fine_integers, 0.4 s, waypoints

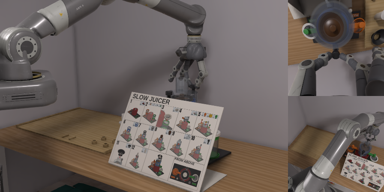R 760 156 281, 0 0 -100, -32 95 0, 20, tips 0 -24 175, 30 113 166, 0 20 177, -30 113 166. Base. Camera 63 -1300 595, 30 93 -22, 95 -31 -2
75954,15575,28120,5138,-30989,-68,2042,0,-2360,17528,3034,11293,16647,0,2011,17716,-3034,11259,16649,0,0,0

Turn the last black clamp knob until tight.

75886,15622,28181,-7417,-30462,-72,580,0,-1078,17041,3034,9969,17471,0,132,17022,-3034,9956,17457,-6,1,2
